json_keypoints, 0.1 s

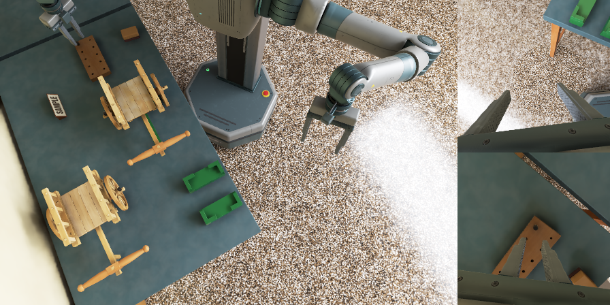R 362 -542 85, 0 1 -100, -99 12 0, 34. L 430 519 220, 28 11 -95, 1 -99 -11, 100. Base. Camera 853 395 1136, -28 -14 -95, -43 90 0
{"right": {"points": [362.4, -543.0, 204.5, 388.8, -545.4, 84.4, 335.4, -538.8, 84.6]}, "left": {"points": [396.6, 505.1, 334.1, 430.7, 459.0, 212.8, 428.9, 578.2, 226.3]}, "base": [0.0, 0.0, 0.000]}

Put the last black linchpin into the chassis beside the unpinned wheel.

{"right": {"points": [358.2, -564.1, 170.4, 385.0, -566.8, 50.4, 331.5, -561.4, 50.4]}, "left": {"points": [396.7, 505.2, 334.2, 430.8, 459.0, 212.9, 429.0, 578.3, 226.4]}, "base": [0.0, -0.1, -0.001]}
